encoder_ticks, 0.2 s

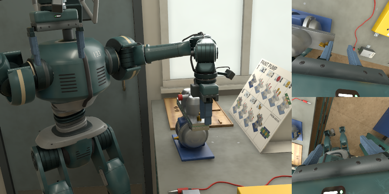R joints 155 37 -111 103 -37 100 -119, 320 -147 425, 0 0 -100, 0 -100 0, 110. L joints 100 47 -92 95 -83 95 106, 486 234 188, 0 0 -100, 85 -53 0, 42. Torso joints 408. Base. Camera 1087 -431 558, -77 56 -31, 60 80 -6
3807,2464,782,3218,1626,3187,696,110,3186,2583,996,3131,1105,3124,3258,42,408,0,0,2048

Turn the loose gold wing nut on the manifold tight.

3808,2464,782,3219,1626,3187,696,110,3186,2576,1001,3171,1109,3120,3305,42,408,0,0,2048
